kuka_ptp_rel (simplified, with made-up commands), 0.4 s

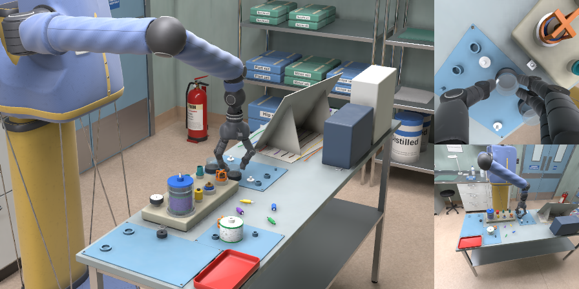R joints 98 2 -118 98 -62 4 -35, 659 153 18, 0 0 -100, -77 -64 0, 38, tips 0 -32 176, 15 29 177, -15 30 177. Torso joints 805. Base. Camera 1766 -1875 1052, -46 80 -38, 87 50 0

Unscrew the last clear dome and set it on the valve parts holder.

GRIP(46.6)
SET_thumb({thumb_x 0.0, thumb_y -21.0, thumb_z 5.5})
SET_index({index_x 0.0, index_y 16.6, index_z 3.5})
SET_middle({middle_x 0.0, middle_y 16.6, middle_z 3.2})
